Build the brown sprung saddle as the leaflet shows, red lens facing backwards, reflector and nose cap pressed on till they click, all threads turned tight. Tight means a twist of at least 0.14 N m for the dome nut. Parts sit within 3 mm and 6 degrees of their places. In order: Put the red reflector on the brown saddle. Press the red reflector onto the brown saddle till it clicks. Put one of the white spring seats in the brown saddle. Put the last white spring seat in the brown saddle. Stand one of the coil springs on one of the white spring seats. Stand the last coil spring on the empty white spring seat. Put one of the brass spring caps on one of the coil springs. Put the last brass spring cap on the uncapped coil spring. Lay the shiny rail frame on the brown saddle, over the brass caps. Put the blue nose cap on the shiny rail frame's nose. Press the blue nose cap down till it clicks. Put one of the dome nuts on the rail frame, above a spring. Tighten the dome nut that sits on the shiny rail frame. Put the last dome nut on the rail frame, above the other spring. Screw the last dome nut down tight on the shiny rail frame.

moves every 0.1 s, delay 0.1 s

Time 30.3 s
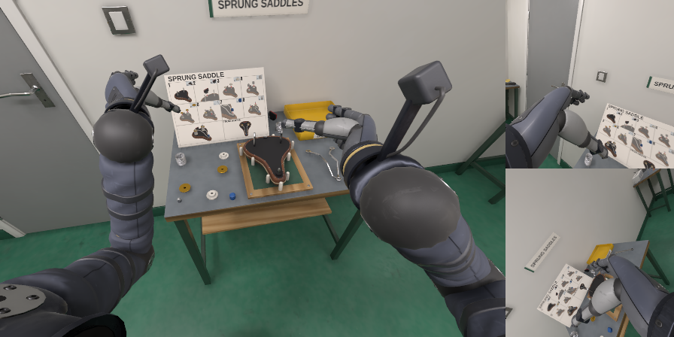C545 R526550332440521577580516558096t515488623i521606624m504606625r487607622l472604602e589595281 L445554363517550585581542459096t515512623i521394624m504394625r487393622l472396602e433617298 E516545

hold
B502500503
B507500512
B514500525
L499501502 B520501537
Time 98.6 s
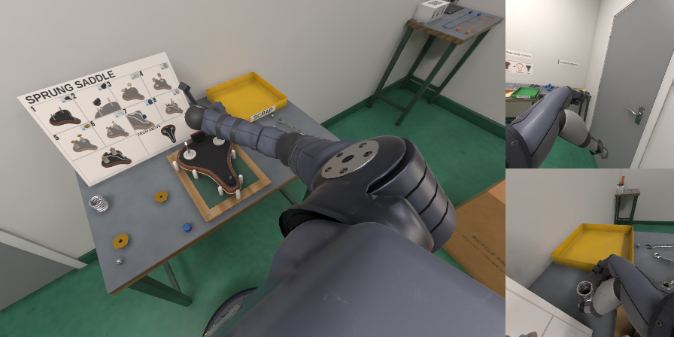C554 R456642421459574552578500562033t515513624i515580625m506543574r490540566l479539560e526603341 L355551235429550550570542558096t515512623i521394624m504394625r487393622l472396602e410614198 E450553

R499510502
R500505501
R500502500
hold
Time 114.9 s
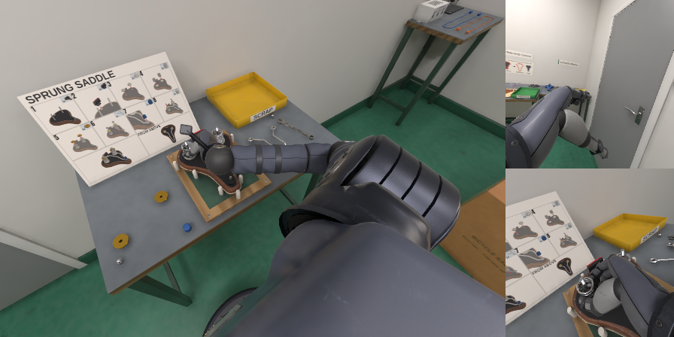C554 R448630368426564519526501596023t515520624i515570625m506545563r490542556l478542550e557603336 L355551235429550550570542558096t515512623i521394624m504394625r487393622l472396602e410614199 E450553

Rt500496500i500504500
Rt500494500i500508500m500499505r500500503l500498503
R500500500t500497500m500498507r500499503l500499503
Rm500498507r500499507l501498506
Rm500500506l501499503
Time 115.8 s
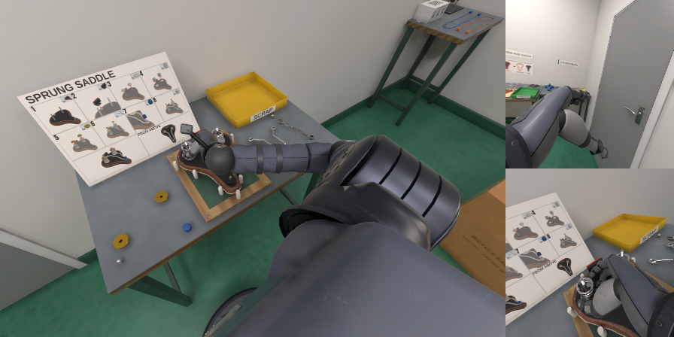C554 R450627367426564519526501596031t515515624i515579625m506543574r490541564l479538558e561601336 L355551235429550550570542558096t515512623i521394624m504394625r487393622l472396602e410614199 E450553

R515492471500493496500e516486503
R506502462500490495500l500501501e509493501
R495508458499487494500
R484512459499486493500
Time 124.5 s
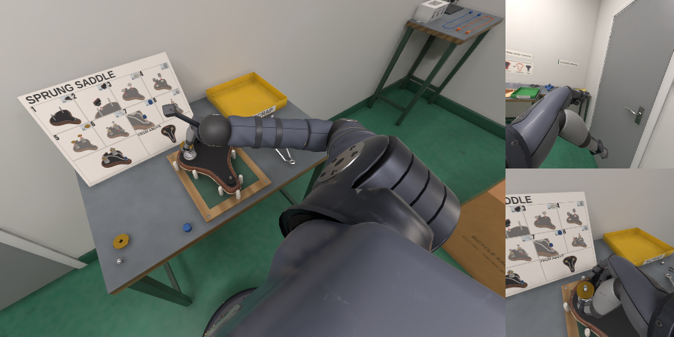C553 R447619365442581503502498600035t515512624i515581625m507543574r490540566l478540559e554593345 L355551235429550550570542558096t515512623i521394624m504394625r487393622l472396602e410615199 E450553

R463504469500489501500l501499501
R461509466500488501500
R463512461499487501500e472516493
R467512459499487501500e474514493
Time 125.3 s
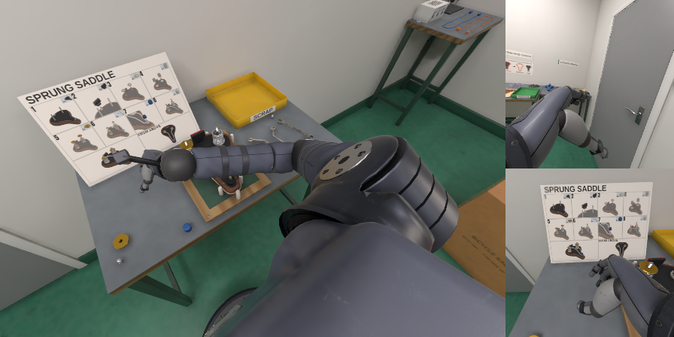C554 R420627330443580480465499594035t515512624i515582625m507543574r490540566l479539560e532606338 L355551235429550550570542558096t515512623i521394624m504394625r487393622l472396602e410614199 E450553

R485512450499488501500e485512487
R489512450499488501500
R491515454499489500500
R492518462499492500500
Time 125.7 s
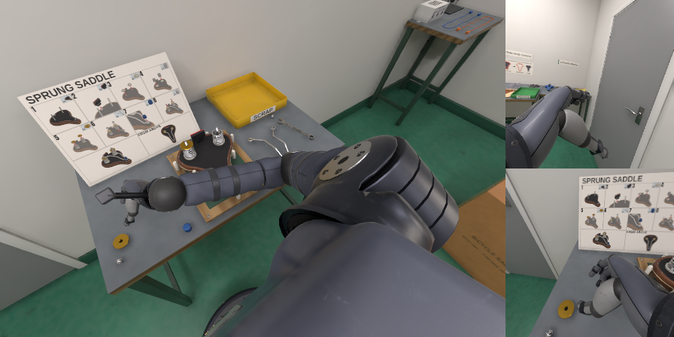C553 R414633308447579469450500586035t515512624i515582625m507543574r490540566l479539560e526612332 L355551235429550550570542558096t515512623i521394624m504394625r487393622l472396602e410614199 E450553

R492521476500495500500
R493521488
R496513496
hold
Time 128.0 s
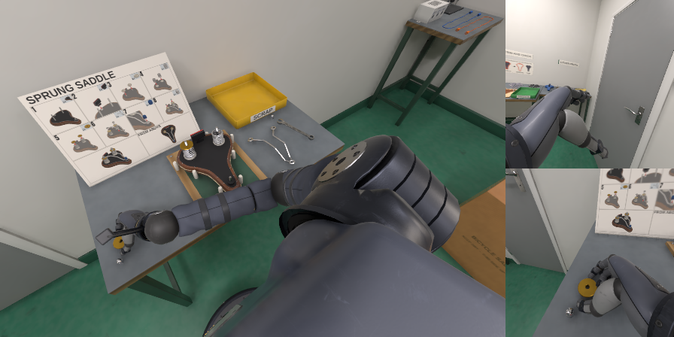C553 R408650299448579467446500584029t517515625i515574625m507543574r490540566l479539560e522618323 L355552235429550550570542558096t515512623i521394624m504394625r487393622l472396602e410615199 E450553

Ri500496501
Rt498505499i500496500
Rt498505500i500495500
Rt499505500i500499500
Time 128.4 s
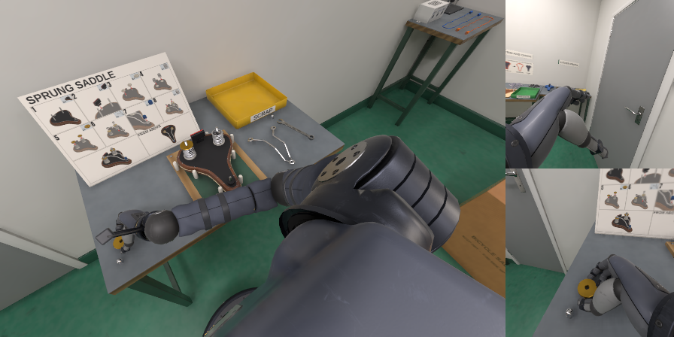C553 R408650300448579467446499584024t516519624i515572626m507543574r490540566l479539560e522618323 L355552235429550550570542558096t515512623i521394624m504394625r487393622l472396602e410615198 E450553

hold
R500503500t499505500
Rt499503499i500496499
Rt499506499i501492499m500500498r500500498l500501498
Rm500500497r500500497l501500497
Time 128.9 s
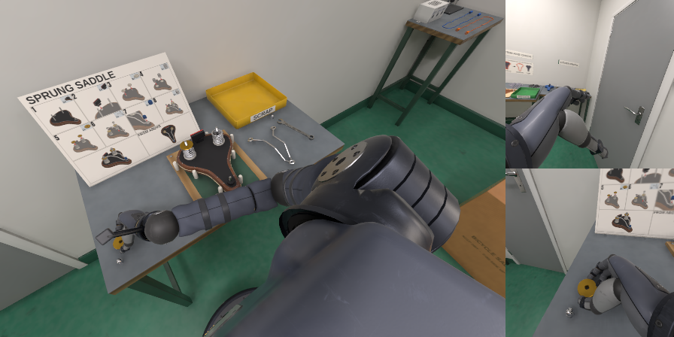C553 R408650299448579467446500584022t517520625i515572626m507543574r490540566l479539560e522618323 L355552235429550550570542558096t515512623i521394624m504394625r487393622l472396602e410615199 E450553

R500501500i500493499m500500497l501500497
R500496500t499507499m500500497r500500497l500500497
R500489500
R500481500t500506499i501495499m500500497r500501497l500501498
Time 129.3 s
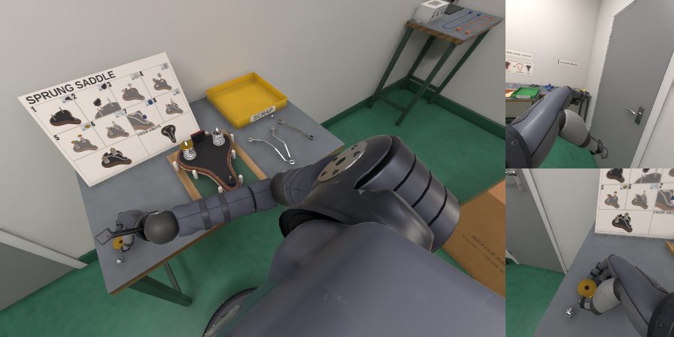C554 R408649299448579467446500584021t516521625i515570626m507543570r490540562l479539556e522618324 L355552235429550550570542558096t515512623i521394624m504394625r487393622l472396602e410615198 E450553

R500478500t500505499e495494508
R500485500r500501499
Ri500495499
Rt501505499
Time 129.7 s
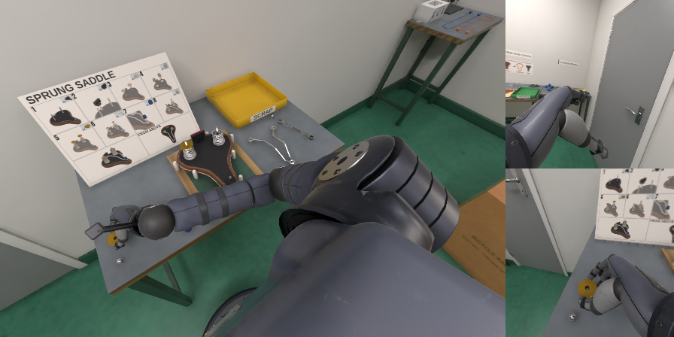C554 R408642299448579467446500584021t515520624i516571626m507543568r490541560l479540554e521616326 L355551235429550550570542558096t515512623i521394624m504394625r487393622l472396602e410615199 E450553

hold
R503499502t501507499i500494499
R514496509499504500500i501494499r500501499
R526492518499507500500m500501499
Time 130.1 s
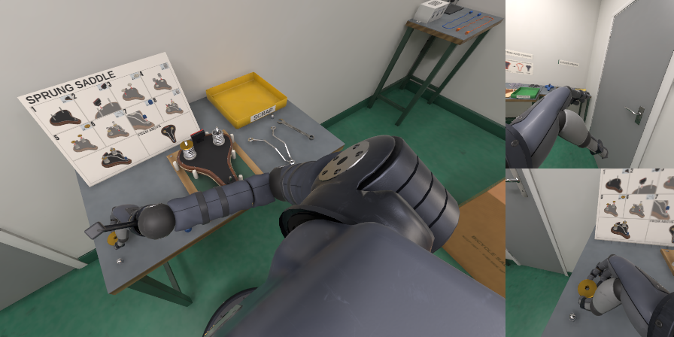C553 R409641300448579467446500584021t516521624i515570625m507543568r490541560l479540554e523616326 L355552235429550550570542558096t515512623i521394624m504394625r487393622l472396602e410615199 E450553

R535488525500510500500l500501499e532495510
R540486530500511500500e535492512
R540486532500511500500e537489512
R538487533500512500500e536487512
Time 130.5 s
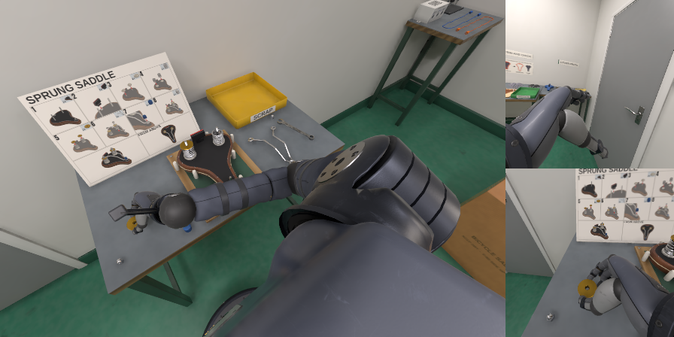C554 R425636312444579475460500592021t516521624i515571626m507544567r490542559l478541554e538613331 L355551235429550550570542558096t515512623i521394624m504394625r487393622l472396602e410614199 E450553

R536486534500512500500e534484511
R535486536500512500500e533482511
R534486538500512500500e531479512
R532486538500512500500e529478512
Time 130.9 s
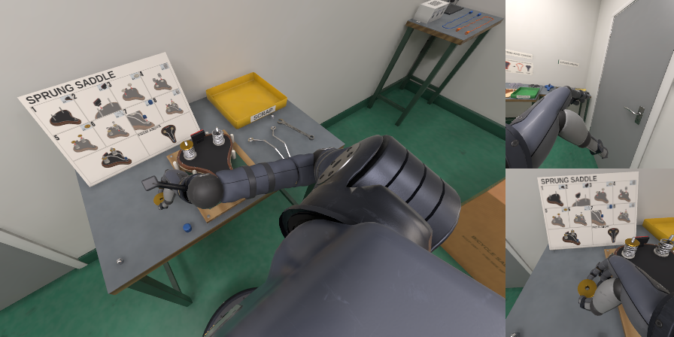C553 R440630328440579485477500597021t516521624i515571626m507544567r490542559l478541554e552605336 L355552235429550550570542558096t515512623i521394624m504394625r487393622l472396602e410615198 E450553

R530486539500512500500e527476511
R528486541500512500500e526474510
R527486542500512500500e524473509
R526486543500512500500e521472509
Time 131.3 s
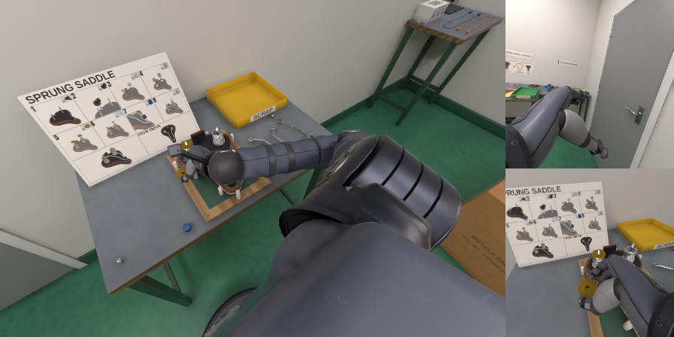C554 R453624346438578496494501600021t516521624i515571626m507544567r490542559l478541554e564593340 L355551235429550550570542558096t515512623i521394624m504394625r487393622l472396602e410614198 E450553

R524486544500512500500
R521486545500511500500
R519486546500511500500t501505500i500495499
R517487546500512499500m500500501l500499501
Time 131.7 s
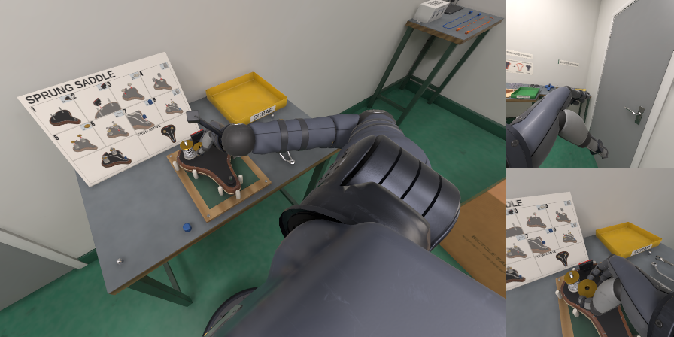C554 R463618365438578506512501599021t516521624i515571626m507544567r490542559l478541554e571582343 L355551235429550550570542558096t515512623i521394624m504394625r487393622l472396602e410614199 E450553

R515491541500510500500r500500501
R513497535500508500500t501505499e504488503
R510505524500505500500
R507510513
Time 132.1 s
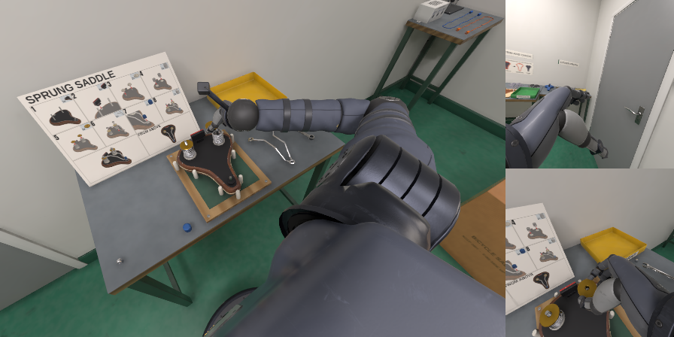C554 R469615383440578515525501597022t516521625i515571625m507544567r490542560l478540554e572577345 L355551235429550550570542558096t515512623i521394624m504394625r487393622l472396602e410614198 E450553

R504509505
hold
hold
hold
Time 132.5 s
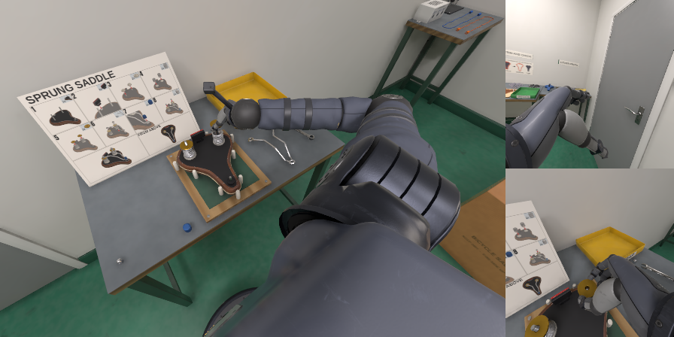C554 R471618385440578515526501597022t517521625i515571625m507544567r490542560l478540554e573577344 L355551235429550550570542558096t515512623i521394624m504394625r487393622l472396602e410614198 E450553

R500502500501500497500
R501504501502500494500
R501506501502500495500
R501508500
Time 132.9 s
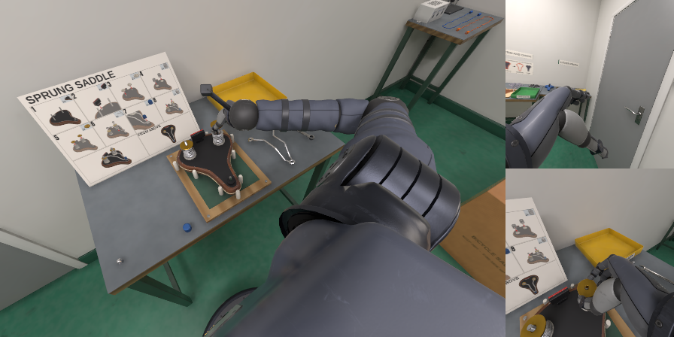C553 R471619385444581517526498597022t518520624i515570625m507544567r490542560l478540554e572579345 L355551235429550550570542558096t515512623i521394624m504394625r487393622l472396602e410614199 E450553

R501512500t498505499
R500512500
R500511499t499502500i501497500
R500510499t499502500i500498500
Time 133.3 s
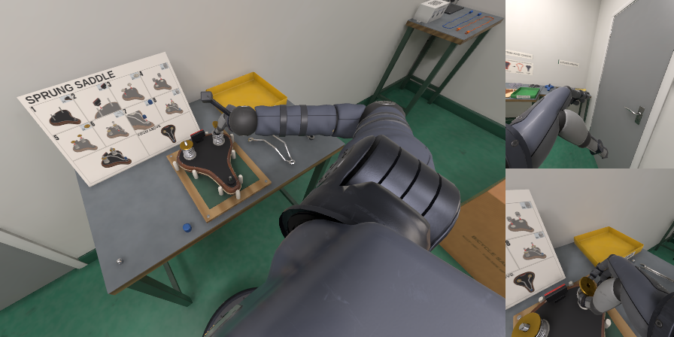C554 R471624385444581517526497597014t517526624i515566625m507544567r490542560l478540554e571581344 L355551235429550550570542558096t515512623i521394624m504394625r487393622l472396602e410614198 E450553

R500509500i500498500l501500500
Rt497501500i500498499
Ri500497499
hold
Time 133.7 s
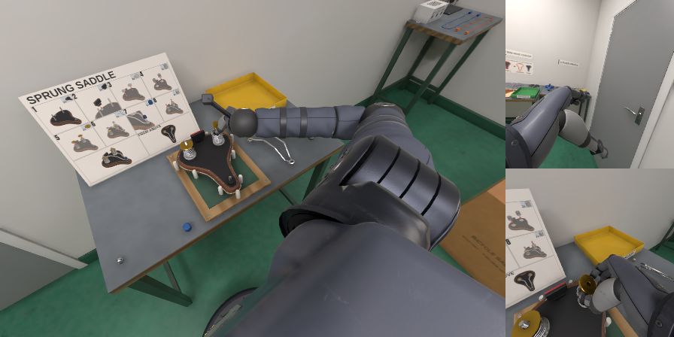C553 R471625385444581517526498597011t520528623i516565624m507544567r490542560l479540555e571582344 L355551236429550550570542558096t515512623i521394624m504394625r487393622l472396602e410615199 E450553

Ri500498500
hold
Rt499500500
Rt499501500i500499500
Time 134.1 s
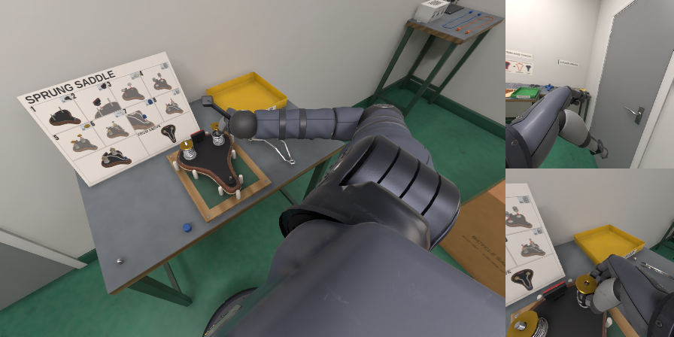C554 R471626385445582517526498597011t516528623i516563624m507544567r490542560l479540555e571582343 L355551235429550550570542558096t515512623i521394624m504394625r487393622l472396602e410614198 E450553

Ri500498500
hold
Rt500501500
Ri500499500
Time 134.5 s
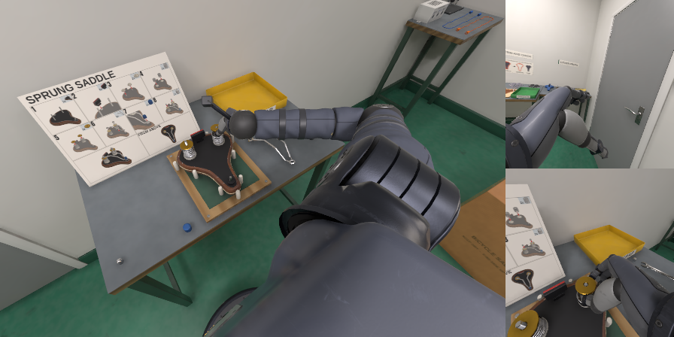C554 R471626385445581517526497597009t515529623i516562625m507544567r490542560l479540555e571583343 L355551235429550550570542558096t515512623i521394624m504394625r487393622l472396602e410614198 E450553

Rt500502500i500499500
hold
Ri500499500
R500498500t500502500i500498500
R500494499500500501500
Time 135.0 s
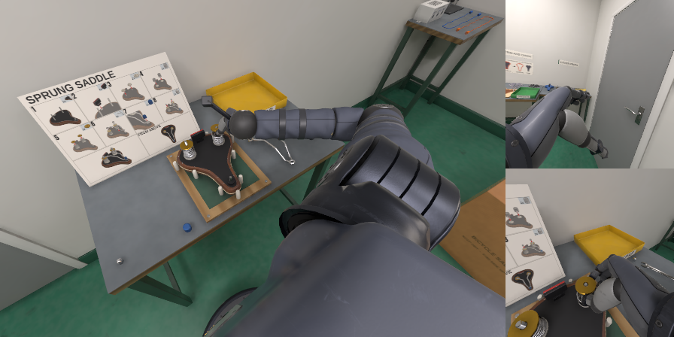C553 R471626385445581517526497597009t515529624i516561625m507544567r490542560l479540555e571582343 L355551235429550550570542558096t515512623i521394624m504394625r487393622l472396602e410614199 E450553

R500494499t501500500i500501500m500499501r500499501l500500501
Rt501492501i500509501m500499503r500499503l500500502
Rt500485501i499517501m500500505r500498504l500499504
R500499500t500484500i500518500m499500505l500499504
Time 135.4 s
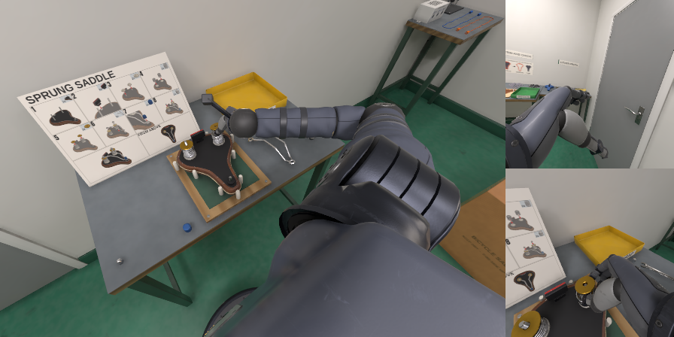C554 R471625385444581517526498597014t515526624i516566626m507543569r490541562l479540556e571582343 L355551235429550550570542558096t515512623i521394624m504394625r487393622l472396602e410614199 E450553

Rt499485500r500500502
Rt499486500i500505500m500500502r500500502
Rt498486500
Rt498486500r500500501
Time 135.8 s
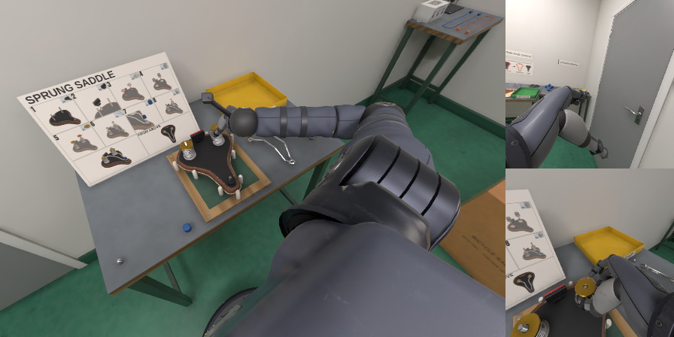C554 R471624385444581517526497596029t517518624i515581626m506544574r490540565l478539559e571581343 L355551235429550550570542558096t515512623i521394624m504394625r487393622l472396602e410614198 E450553

Rt498485500
Rt499499500
Rt500505500
Rt500507501
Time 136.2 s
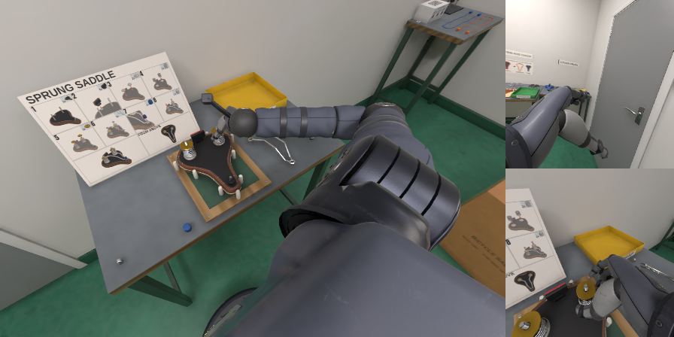C554 R471624385444581517526498597041t514506624i515581626m506544574r490540566l478539559e572582343 L355551235429550550570542558096t515512623i521394624m504394625r487393622l472396602e410614199 E450553

hold
hold
R505490498t500502500i500499500
R511480497500498500500t500502499i500496499m500500499r500501499l500500499
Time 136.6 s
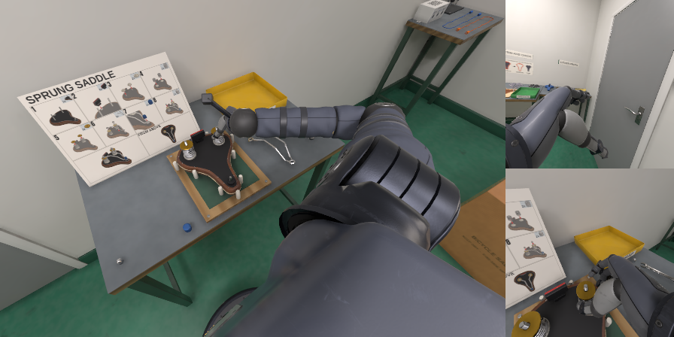C554 R471624385444581517526498597036t515512625i515581626m506544574r490540566l478539559e572580343 L355551235429550550570542558096t515512623i521394624m504394625r487393622l472396602e410614199 E450553

R515480498500494499500t501500500i500499500m499500500r500501500l501500500
R516485500500489498500t500502500i500497500
R514492501500486497500t501500500i500502500m500500501r500500501l500500501
R511498502500485497500t500501500i500501500
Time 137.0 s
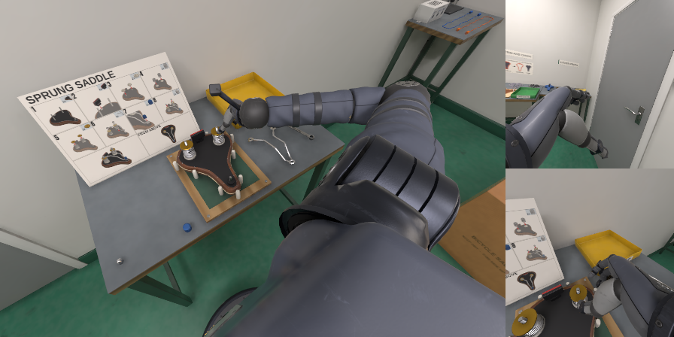C553 R477616384444582511515497599032t515513625i515579626m506544574r490541566l479539559e580561345 L355551235429550550570542558096t515512623i521394624m504394625r487393622l472396602e410615199 E450553

R509501502499486498500
R507501502499489498500
R504500501500494499500
hold
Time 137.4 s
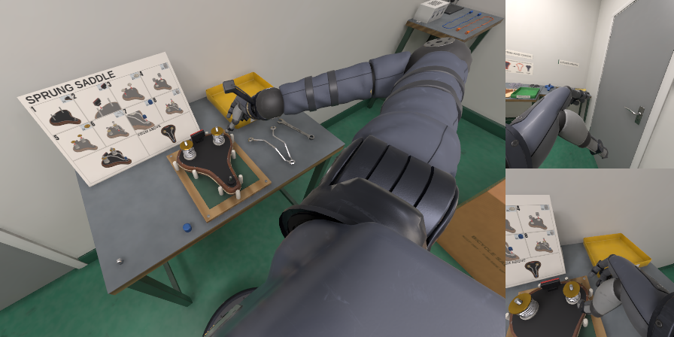C554 R481617385446584500496497600033t515514624i515580626m506544574r490540566l478539560e582548345 L355551235429550550570542558096t515512623i521394624m504394625r487393622l472396602e410614199 E450553

R500500500500499500500
hold
hold
Rt500499500
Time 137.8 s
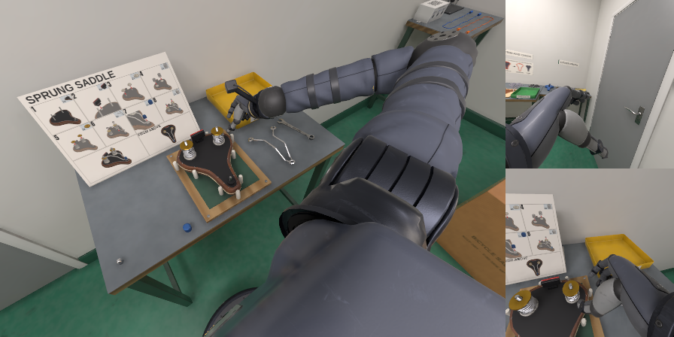C554 R481617385446584500495497600033t515513625i515580626m506544575r490540566l478539560e581547345 L355551235429550550570542558096t515512623i521394624m504394625r487393622l472396602e410614199 E450553

Rt500497501i500504501m500500504
Rt500491501i502512501m499504521r499498513l501498505
Rt500483500i504517500m498525542r498510539l501500525
Rt500480499i505520498m498548544r497545553l497524545
Rt500487499i504514498m499556528r498564540l492559538
Rt500491498m500539509r499554516l492563516
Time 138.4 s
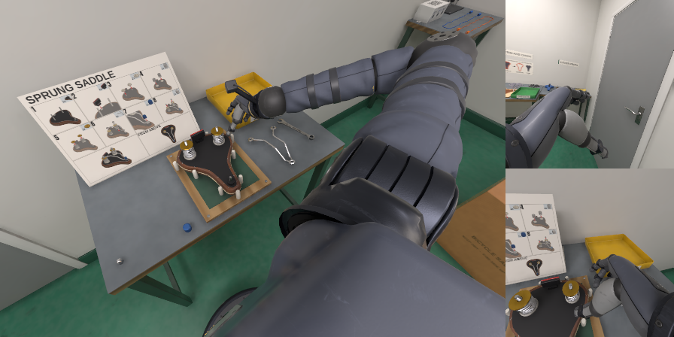C554 R481617385446584500495497600080t515494625i519602625m504577622r488564617l478548598e581547345 L355551235429550550570542558096t515512623i521394624m504394625r487393622l472396602e410614198 E450553

Rr500527500l496538499
Rt500497499m500507499r500510498l500513495
Rl501505497
hold
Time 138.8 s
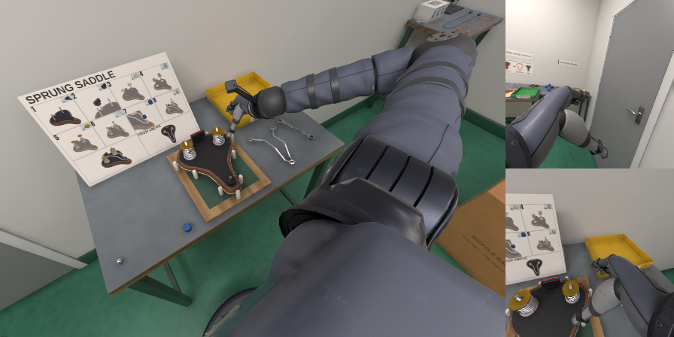C554 R481617385446584500495497600096t515489623i521605624m504605626r487606622l472600605e581547345 L355551235429550550570542558096t515512623i521394624m504394625r487393622l472396602e410614198 E450553

Rl499505497
hold
Rl499504498
hold
Re501504499 Le500500500
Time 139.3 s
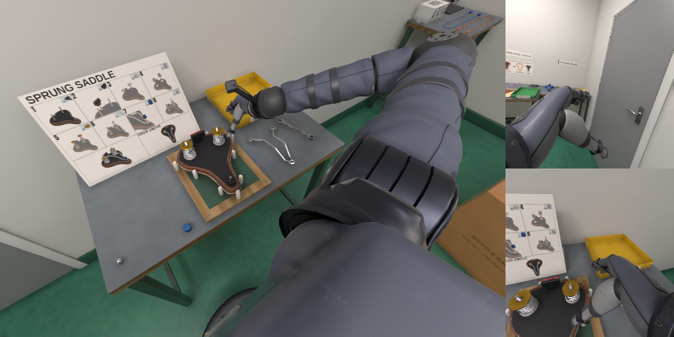C554 R481617385446584500495497600096t515488623i521605624m504606625r487607622l472603603e581547345 L355551235429550550570542558096t515512623i521394624m504394625r487393622l472396602e410614198 E450553

hold
hold
hold
R500500500
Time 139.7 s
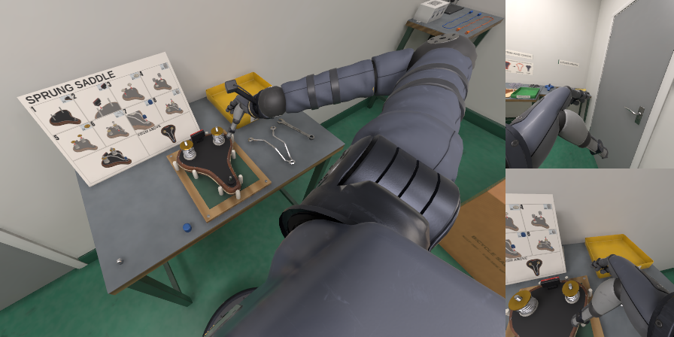C554 R481617385446584500495497600096t515488623i521605624m504606625r487607622l472604602e582548344 L355551235429550550570542558096t515512623i521394624m504394625r487393622l472396602e410614198 E450553

Re501504499 Le500500500
hold
R502500501500496500500t500512501i500488501m500491500r500492500l500494503
R507503502500488498500t500516501i500484501m500488500r500488500l500491505
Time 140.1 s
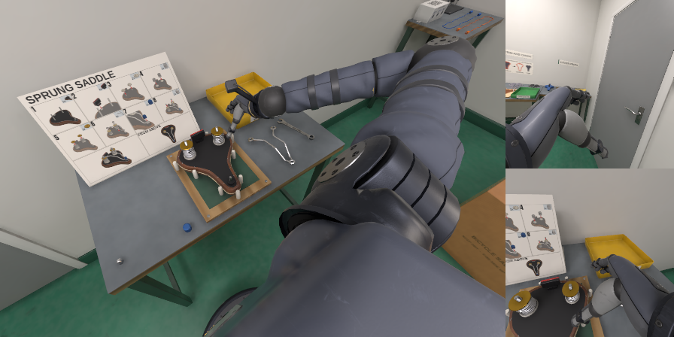C554 R481617385446584498493497600096t515491624i521602625m504605625r487605622l472603603e582549344 L355551235429550550570542558096t515512623i521394624m504394625r487393622l472396602e410614198 E450553

R511504503501483497500t500514501m500488500r500488500
R511503504501481497500t500505500i500496500m500488500r500488500l501494503e506489495
R511503503501482497500t500505500i500496500m500495500r500495500l501492503e504493496
R509502503501484498500m500495500r500495500l500497501
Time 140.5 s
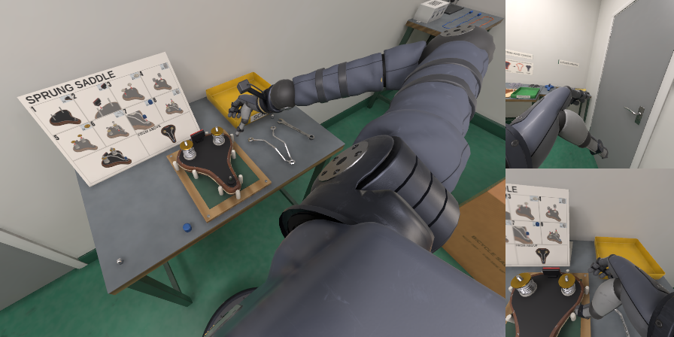C554 R486619386451586486467497594070t515504624i521589625m504589625r488590622l472593608e585544342 L355551235429550550570542558096t515512623i521394624m504394625r487393622l472396602e410615198 E450553

R509504503501485497500i500498500m500501500r500497500l500496501
R508503503501486498500t500505500i500498500m500498500
R507502503501487498500t500502500m500499500r500499500
R507502502501488498500t500499500i500499500m500497500
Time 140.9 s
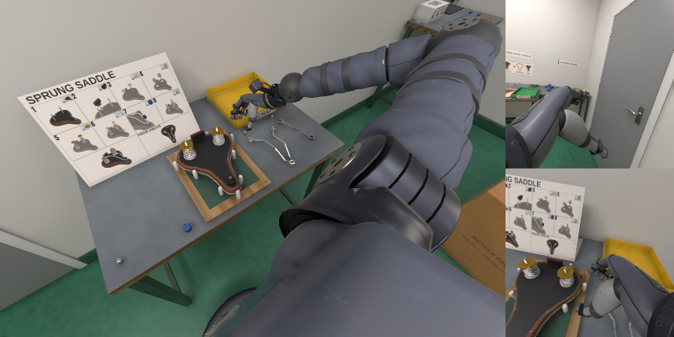C554 R490620387458588477448497585062t515509624i521586625m504588625r488587622l472589609e584542342 L355552235429550550570542558096t515512623i521394624m504394625r487393622l472396602e410615198 E450553

R508503502501487498500t500498500
R508503502501485498500m500499500
R508503502502483498500
R509503502502481498500
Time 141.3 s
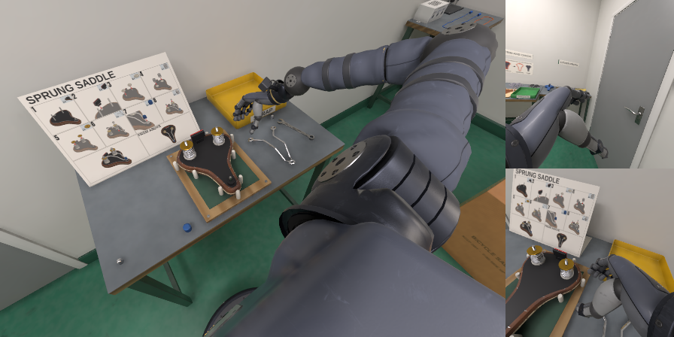C554 R494621388466589471431498572063t515508624i521586625m504586625r488587622l472589609e584544342 L355552235429550550570542558096t515512623i521394624m504394625r487393622l472396602e410615198 E450553

R510503502502481498500
R510503502502481498500
R511504503503481498500
R510504503503481498500
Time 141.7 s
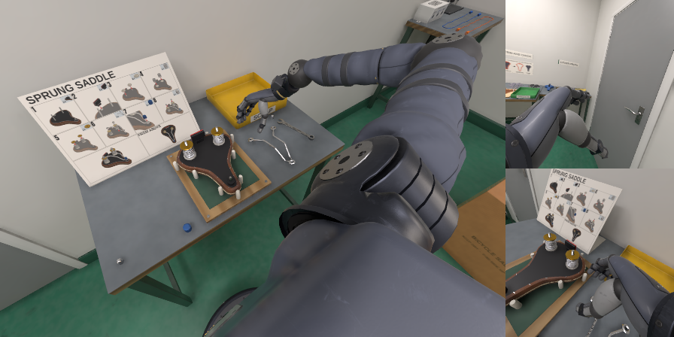C554 R498623389478591466413498550063t515508624i521586625m504586625r488587622l472589609e582549344 L355552235429550550570542558096t515512623i521394624m504394625r487393622l472396602e410615198 E450553

R510504502503481498500
R510504502502481499500
R510503502502481499500
R511503502503481499500
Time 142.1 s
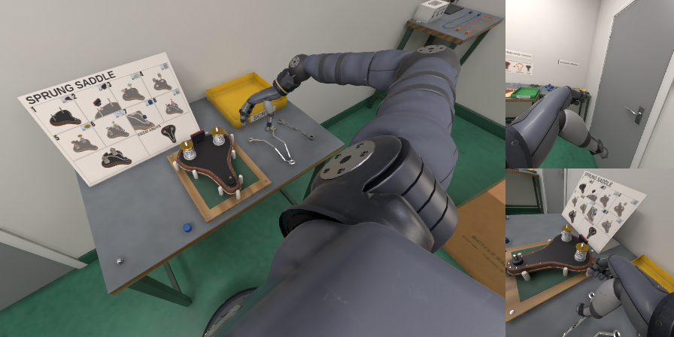C554 R503625389490593464403498523063t515508624i521586625m504586625r488587622l472589609e579555346 L355552235429550550570542558096t515512623i521394624m504394625r487393622l472396602e410615198 E450553

R511504502503481499500
R510504502503482499500
R510504502503482499500
R510503502503481499500
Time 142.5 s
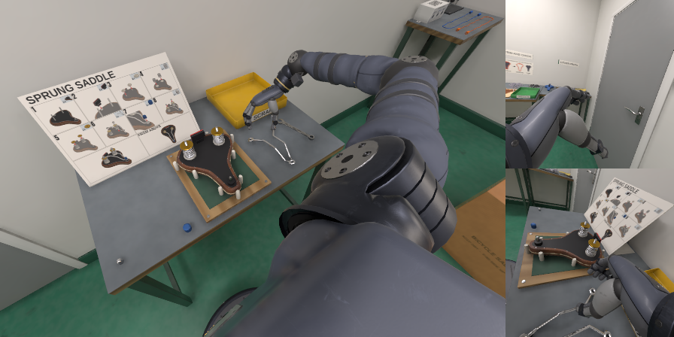C554 R508626390500595467400498495063t515508624i521586625m504586625r488587622l472589609e575560348 L355552235429550550570542558096t515512623i521394624m504394625r487393622l472396602e410615198 E450553

R511504502503481500500
R511504502503481500500
R511504501503482500500
R510504501503482501500
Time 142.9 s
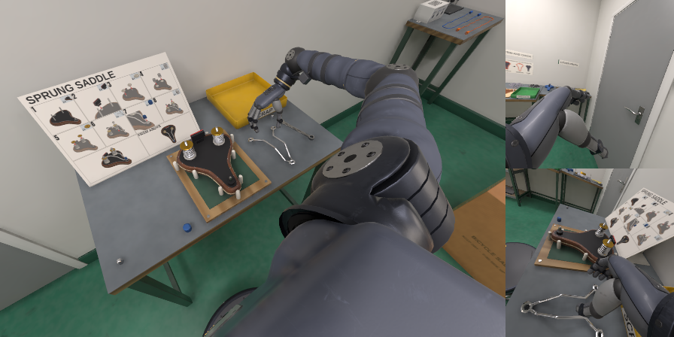C554 R513628391508596473405499467063t515508624i521586625m504586625r488587622l472589609e569565350 L355552235429550550570542558096t515512623i521394624m504394625r487393622l472396602e410615198 E450553

R511507501503481501500
R511512501503481500500
R510518500502485500500
R506522498501491500500
